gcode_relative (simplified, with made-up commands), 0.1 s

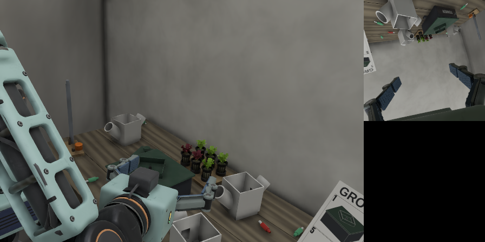R 211 -341 325, 88 44 -18, -44 90 5, 138. Base. Camera -161 -701 653, 67 63 -40, 70 -71 7

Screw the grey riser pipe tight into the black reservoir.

G91 G1 X-0.1 Y0.0 Z0.0 A0.0 B0.0 C0.0 S98.0
